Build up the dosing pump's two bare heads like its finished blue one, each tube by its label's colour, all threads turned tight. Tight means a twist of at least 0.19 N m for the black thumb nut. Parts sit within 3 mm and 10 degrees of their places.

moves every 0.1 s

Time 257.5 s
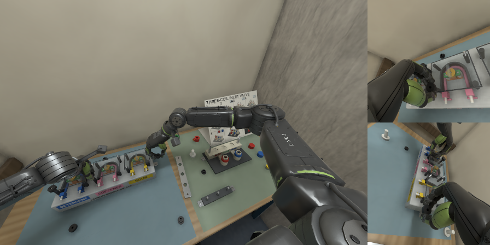C538 R468616337501600499402501481017t516530625i524562625m507562625r490542556l478542551e569558331 L405619318499600501568501427018t515471624i524438626m506438625r490457556l478458551e377567235

R435499485501468500500e422511507
R437499485500468500500e420510498
R442500486500471501500
R453505488501477501500
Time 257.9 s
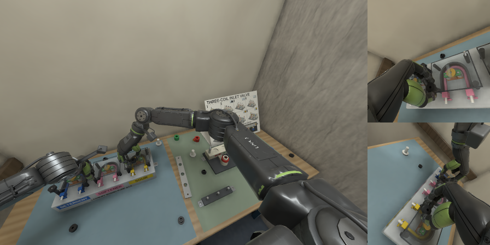C538 R442617331501600499420500441017t516530625i524562625m507562625r490542556l478542551e536563331 L405619318499600501568501427018t515471625i524438626m506438625r490457556l478458551e377567235

R468507492501483501500
R486505496
R498501500501498501500
Rt499512497m499492497r500501500
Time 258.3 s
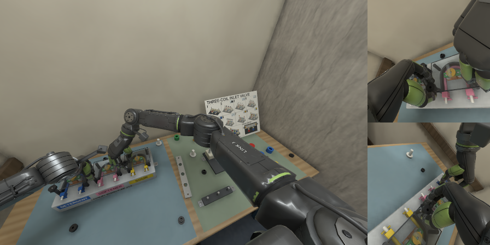C538 R436619330500600500427500432017t516530625i524562625m507562625r490542556l478542551e523566326 L405619318499600501568501427018t515471625i524438626m506438625r490457556l478458551e377567236

hold
R501499499
hold
R502499499 Lt499491498m500503499
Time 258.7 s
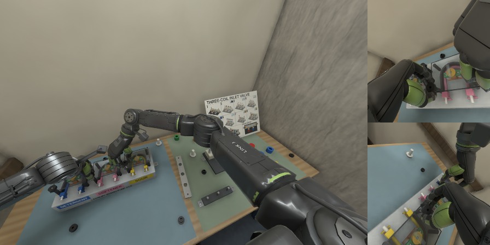C538 R435619330500600500427500432017t515530625i523561625m506562625r490543556l478542551e523566326 L405619318500600501568501427018t515471625i524438626m506438625r490457556l478458551e377567235

R504499499500500500500
hold
R502499499
hold
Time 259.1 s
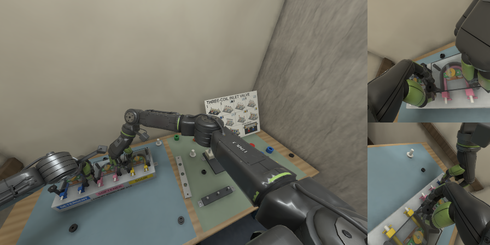C538 R436619330500600500427500432017t515530625i523561625m506562625r490543556l478542551e523566326 L405619318499600501568501427018t514470624i524438626m507437625r490457556l478458551e377567235

hold
R502498498 Lt502491498m499505499
R502497496
R502498496
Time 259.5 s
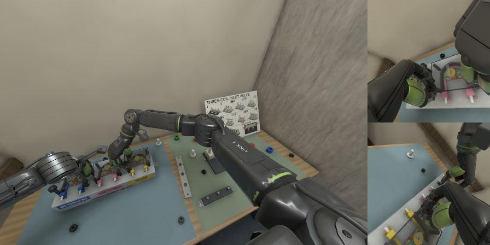C538 R436618329500600500427500432017t515530625i523561625m506562625r490543556l478542551e523565327 L405619318499600501568501427018t514471625i524438626m506437626r490457556l478458551e377567235

R501500498
R500502499
R499502499
R500502499
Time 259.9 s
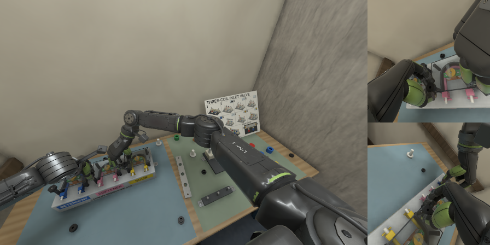C538 R435620329500600500427500432017t515530625i523561625m506562625r490543556l478542551e523566326 L405619318499600501568501427018t515471625i524438626m506438626r490457556l478458551e377567235

R501503499
R502502499
hold
hold
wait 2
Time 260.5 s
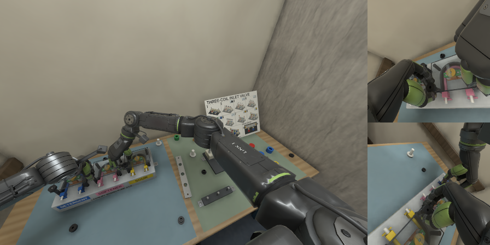C538 R436621329500600500427500432017t515530625i523561625m506562625r490543556l478542551e523567326 L405619318499600501568501427018t515471625i524438626m506438626r490457556l478458551e377567235

hold
R502498499
Rt501512497m500491496
hold
R502499500
hold
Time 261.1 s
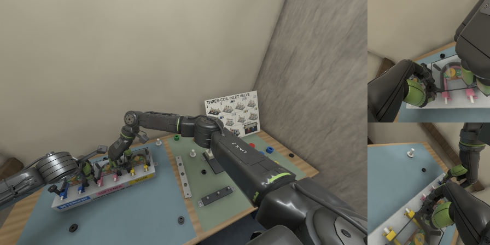C538 R436620329500600500427500432017t515530625i523561625m506562625r490543556l478542551e523567326 L405619318499600501568501427018t515471625i524438626m506438626r490457556l478458551e377567235

R502499499
Re497509498
Re496517496
Re497520494
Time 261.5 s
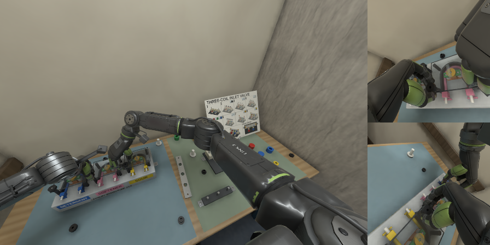C538 R436620329500600500427500432017t515530625i523561625m506562625r490543556l478542551e523570326 L405619318500600501568501427018t515471625i524438626m506438626r490457556l478458551e377567235

Re495517494
hold
hold
hold
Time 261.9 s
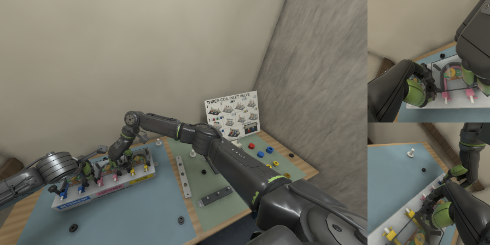C538 R436620329500600500427500432017t515530625i523561625m506562625r490543556l478542551e523575324 L405619318499600501568501427018t515471625i524438626m506438626r490457556l478458551e377567235

R502501499t501522492i499492497m499487494r500500501l501499501 L501501499t501484495i499507498m500508496r500500501l501500501
R502503499500503500500t503534485i498485495m499482491 L501503499500503500500t502475491i498512496m500512494
R501503500500519500500t502530488i498488496m499484492 L501503499499519500500t501479493i498510497m500510495
R501500500500537500500t502525491i498491497m499485493r500500499l500501500 L501501499500537500500t501481494i498509497m500509496r500500499
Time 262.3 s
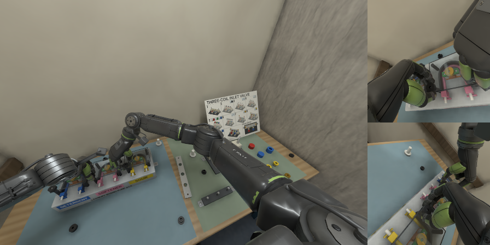C538 R436621329500600500419500441015t516531624i524560625m507562625r490543557l479541552e525576325 L405621318500600500559500419016t515470624i524439626m506438625r490457557l479458552e376567233

R502500499500544500500t501522492i498493497m498486493 L501500499500544500500t501480493l500500499e491491471
R502500500500542500500t501519493i499494497m499487494e522506504 L501500499500542500500e493487479
R502500500500540500500t501517495i499495499m500488495 L501500499500541500500
R502499500500532501500t500508498i499497500m500494498 L501499499501531499500t500490497i499505499m500505498
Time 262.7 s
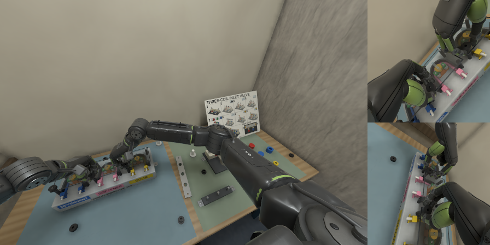C538 R436621329501600499400501498016t516531624i524561625m506562625r490543556l478542551e535578328 L405621318499600500501500400016t515469624i524439626m507438625r490458556l478458551e374562224

R502498500500518501500t499500500i500499500m500499500 L501498499501517499500t500501500i500501500m500501500l500500501
R502498499500497500500t500498500i500501500m499502500 L501497499500497500500t500502500i500498500m500498500
R502498499500475500500t500496500i500504500m500503500e496492501 L501497499499476500500t500504500i500496500m500496500e502516503
R502498500500462500500t500496500i500504500m500504500 L501498499500464501500m500496500e505526508
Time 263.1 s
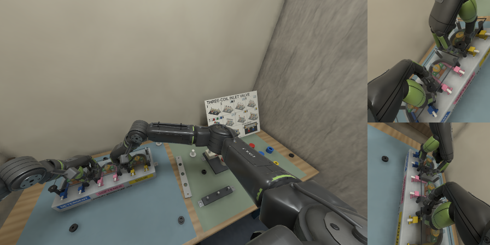C538 R436621329501600499400501497021t515528625i524563625m506565626r490543556l478542551e536576328 L405620318500600500503499400022t515472624i524436626m507435625r490458556l478458552e374564223

R502497500500458500500 L501498499501473501500
R501498499499456501500i500501499m500501499 L501497500501488500500m500499500
R500498498499461501500 Li500498499r500500503l501501502
R501498498500478501500t500499500r500499502l500499501 Lr500501504l500501503
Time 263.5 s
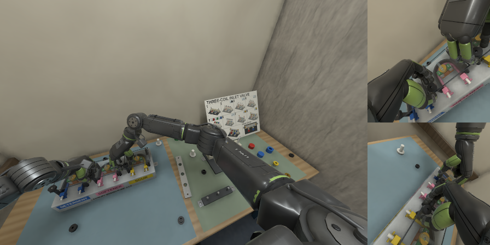C538 R436621329500600498420499441026t515526625i524566625m506567625r490543556l478542551e525576325 L405620318500600501528500404026t515474624i524434626m507432625r490458557l478459552e375569225

Rr500500504l500498503 Lr500503505l501503504
R503499500t500500499i500501501m500500501r500499504l501497504 Lr500502505l501502503
Rt500501500r500497504l501499505 Lr500501505l501501503
Rr500498504 Lr500499503
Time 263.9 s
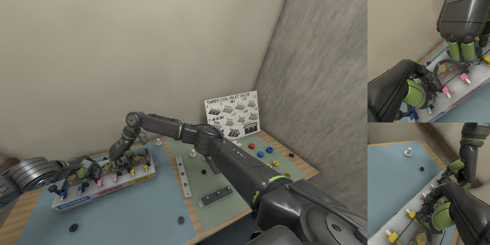C538 R436621329500600499423499436027t515526624i524567625m506567625r490541561l479539556e524575325 L405620318500600500527500404027t515474624i524432625m507433625r490460564l479461557e375569225

Rr500498503l500500503 Lr500500502l500500502
R500500499r500500502
Rr500500502l500500502 L501499499l500500501
R501499500
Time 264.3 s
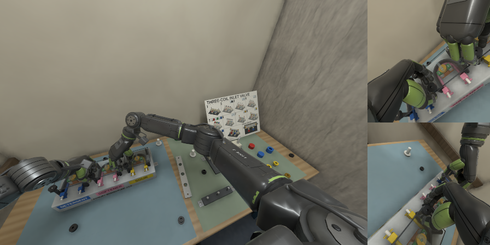C538 R436621329500600499423499436026t515526625i524567626m506567626r490540565l478539559e524575325 L405620318500600500527500404027t515474624i524432625m507433625r490460565l479461559e375568225

Lr500500501
Rr500501501 Ll500500501
L501499499
R496498507 L490499496
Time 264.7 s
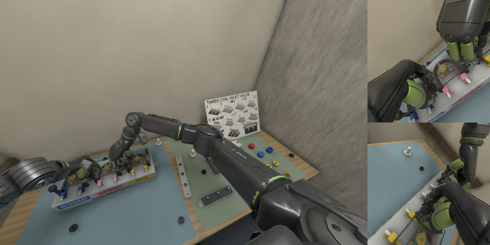C538 R435621329500600499423499436026t515526625i524567626m506567626r490540566l478540560e524575325 L405620318500600500527500404027t515474624i524432625m507433625r490460566l479461560e375568225

R489498515 L479500492499500501500
R490498504 L489500491
R499499485501500500500 L511499492
R513499476e521506508 L528498499
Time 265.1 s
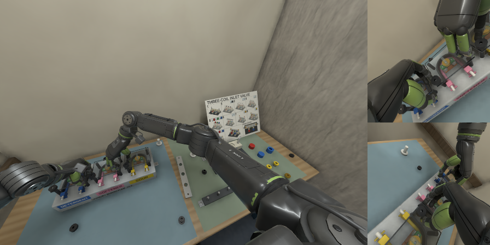C538 R433621329500600500423500436029t512523625i524568626m506567626r490541566l478540560e520574323 L403620315499600500528500404029t515474624i524429626m507433625r490460566l479461560e375568221

R524498475e530505511 L535498508
R525499483 L528499513i500507499
R520499498t503505499 L512498514m500504499
R505499515t501501500 L488498509i500501500
